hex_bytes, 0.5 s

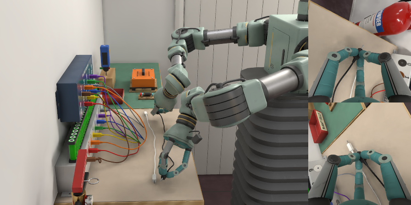R 11 592 1409, -31 74 60, 34 67 -66, 5, tips 0 -7 143, 12 4 145, -11 4 145. L 31 593 938, -40 74 -54, -44 -67 -60, 5, tips 0 7 143, 12 -5 145, -11 -5 145. Base. Camera 635, 0 37 93, 100 0 0

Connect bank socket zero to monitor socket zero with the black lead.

5587D648D81D53A506FFF8008008008008008008008008007159957C07CF577A93FFF800800800800800800800800800800800800
